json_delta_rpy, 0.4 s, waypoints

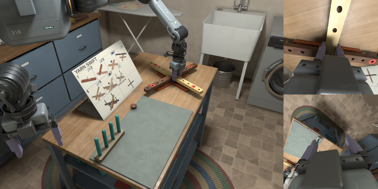R 660 -11 330, 0 0 -100, 0 -100 0, 94. L 131 712 53, 0 0 -100, 31 -95 0, 33. Base. Camera 1119 132 789, -75 26 -61, 35 94 -3

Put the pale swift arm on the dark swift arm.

{"right": {"position": {"x": 0.0, "y": 0.2, "z": 0.1}}, "left": {"position": {"x": 0.1, "y": -0.2, "z": -4.0}, "rotation": {"roll": 0.0, "pitch": 0.1, "yaw": 0.0}, "grip": 0.51}, "base": {"forward": -0.1, "left": 0.0, "turn_left": 0.0}}
